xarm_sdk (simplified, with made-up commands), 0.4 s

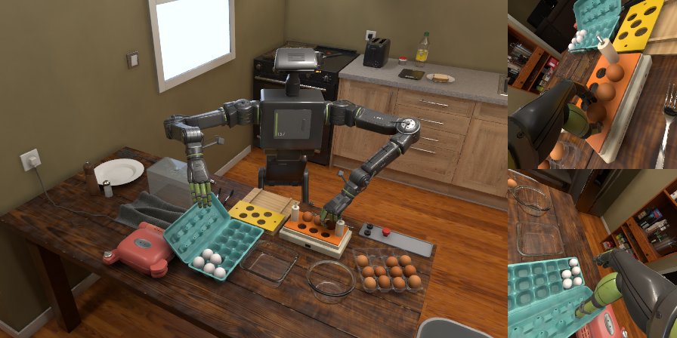R 523 -351 1056, 0 1 -100, 95 30 0, 96, tips 15 -12 123, 21 106 124, 4 106 125, -13 107 122, -28 104 102. L 431 151 858, 5 0 -100, -42 91 -2, 41, tips 15 -19 124, 23 -74 125, 7 -75 126, -10 -42 58, -21 -41 53. Base. Camera 1745 -165 1910, -86 0 -52, -1 100 1
right.set_servo_cartesian([523.1, -350.7, 1055.6, 179.8, -0.5, 107.3])
right.set_gripper_position(850)
right.move_thumb(14.9, -12.0, 123.1)
right.move_index(21.1, 105.6, 124.2)
right.move_middle(4.0, 106.3, 125.3)
right.move_ring(-12.5, 106.7, 121.6)
right.move_little(-28.1, 104.4, 102.2)
left.set_servo_cartesian([431.4, 151.3, 858.2, -179.0, 2.7, -155.2])
left.set_gripper_position(364)
left.move_thumb(14.5, -18.6, 124.4)
left.move_index(23.5, -74.4, 125.4)
left.move_middle(6.8, -75.0, 125.7)
left.move_ring(-9.7, -41.8, 57.6)
left.move_little(-21.5, -41.5, 52.6)
base.move(0.0, 0.0, 0.0)

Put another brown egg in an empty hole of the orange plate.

right.set_servo_cartesian([522.8, -350.7, 1055.8, 179.8, -0.5, 107.2])
left.set_servo_cartesian([431.3, 151.0, 863.6, -179.0, 2.7, -155.2])
left.set_gripper_position(375)
left.move_thumb(14.6, -18.2, 124.4)
left.move_index(23.9, -74.6, 125.3)
left.move_middle(6.8, -75.2, 125.7)
left.move_ring(-9.8, -42.0, 57.6)
left.move_little(-21.7, -41.1, 52.8)
base.move(0.1, 0.0, 0.0)
